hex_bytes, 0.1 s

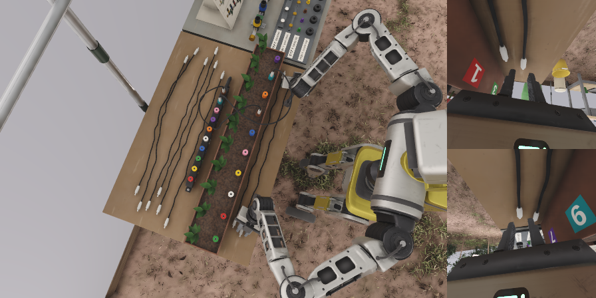R 314 1090 544, 10 82 57, -99 0 17, 27. L 78 1090 -117, -29 82 -49, 87 0 -50, 26. Base. Camera 1135, 0 98 20, 100 0 0

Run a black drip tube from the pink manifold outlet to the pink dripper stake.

81E80082C800800800C06825800836800800800C22800800800
